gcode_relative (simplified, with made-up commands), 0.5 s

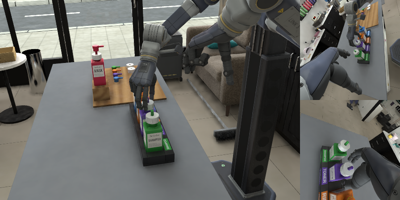R 476 188 158, 0 0 -100, 60 80 0, 60, tips 14 9 124, 24 84 125, 6 84 125, -10 40 62, -21 39 56. L 381 447 351, 0 0 -100, -48 87 0, 96, tips 15 12 123, 23 -106 124, 6 -106 125, -10 -40 66, -21 -39 60. Base. Camera 683 1043 627, -22 -86 -46, -96 26 -3

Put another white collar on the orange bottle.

T1 G91 G1 X0.5 Y0.2 Z0.7 A-0.2 B0.0 C52.9 S60.6
T1 M100 (thumb) 0.9 -0.1 0.0
T1 M100 (ring) 0.1 -0.6 1.7
T1 M100 (little) -0.7 -0.5 2.4
